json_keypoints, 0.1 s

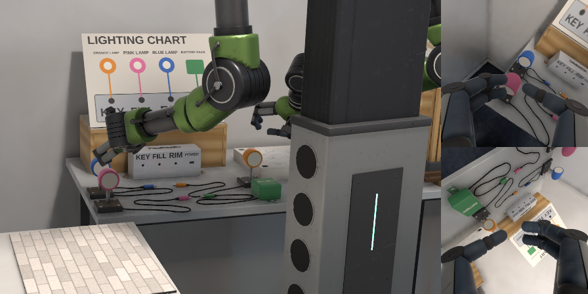R 396 -113 215, 77 26 -58, 17 79 59, 21, tips 0 -19 129, 12 19 130, -12 19 130. L 510 260 156, 82 8 -57, 26 -93 25, 21, tips 0 20 130, 12 -18 130, -12 -18 130. Base. Camera -1170 911 644, 84 -48 -25, -49 -87 4
{"right": {"points": [302.8, -144.6, 284.3, 392.3, -129.2, 203.2, 399.2, -96.8, 227.4], "thumb": [0.0, -19.5, 129.1], "index": [11.5, 18.6, 130.2], "middle": [-11.5, 18.6, 130.2]}, "left": {"points": [412.6, 251.3, 224.5, 515.8, 241.0, 160.7, 505.0, 279.8, 150.5], "thumb": [0.0, 20.2, 129.7], "index": [11.5, -18.4, 130.2], "middle": [-11.5, -18.4, 130.2]}, "base": [0.0, 0.0, 0.000]}

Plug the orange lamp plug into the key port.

{"right": {"points": [302.7, -144.7, 284.3, 392.2, -129.3, 203.3, 399.1, -96.9, 227.4], "thumb": [0.0, -19.7, 129.2], "index": [11.5, 18.5, 130.8], "middle": [-11.5, 18.5, 130.8]}, "left": {"points": [412.5, 251.2, 224.6, 515.8, 241.0, 160.8, 505.0, 279.6, 150.6], "thumb": [0.0, 19.8, 129.0], "index": [11.5, -19.3, 130.3], "middle": [-11.5, -19.3, 130.3]}, "base": [55.0, -11.5, 0.029]}
